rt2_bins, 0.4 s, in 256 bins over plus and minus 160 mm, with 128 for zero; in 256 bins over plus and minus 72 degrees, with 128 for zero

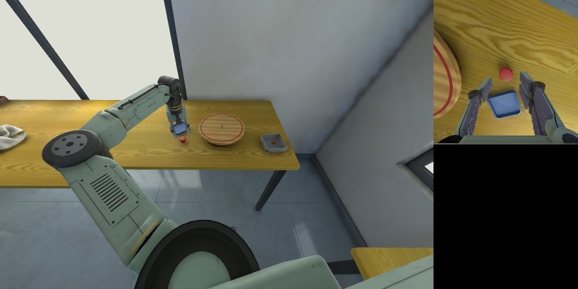R 813 24 75, 4 1 -100, -8 100 0, 54. Base. Camera 233 -19 580, 65 -17 -74, -24 -97 0

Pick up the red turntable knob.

0 127 128 128 127 131 129 139 128 128 128
